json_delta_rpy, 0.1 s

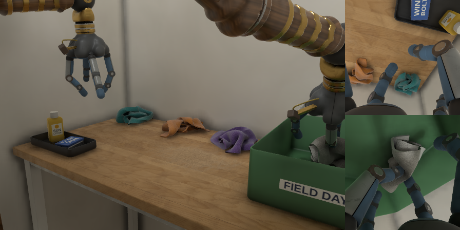R 648 -470 92, 51 -3 -86, 86 -5 51, 4, tips 0 -10 179, 85 0 180, -1 14 181, -84 0 180. L 488 229 186, 8 0 -100, -82 57 -7, 37, tips 0 28 179, 144 0 160, 0 -28 179, -144 0 159. Base. Camera -181 -481 339, 83 50 -25, 52 -86 0

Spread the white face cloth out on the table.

{"right": {"position": {"x": -3.9, "y": 1.1, "z": -5.3}, "rotation": {"roll": -0.1, "pitch": -1.5, "yaw": 0.0}, "grip": 0.00}}
